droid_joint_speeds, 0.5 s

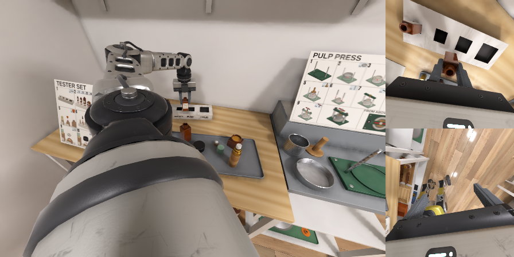R joints -3 122 31 124 -49 91 -135, 292 -278 363, 0 0 -100, 0 -100 0, 110. L joints 83 95 -97 65 97 -78 -139, 271 681 117, 0 -1 -100, 95 -31 0, 31. Torso joints 475. Base. Head 68 43. Camera 71 77 513, 27 67 -69, 93 -38 0

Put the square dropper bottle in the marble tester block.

[0.00, 0.00, 0.00, 0.00, 0.00, 0.00, 0.00, 0.00, -0.08, -0.19, -0.10, -0.64, 0.23, 0.03, -0.67, 0.81, 0.000, 0.000, 0.000, 0.000, 0.00, 0.00]
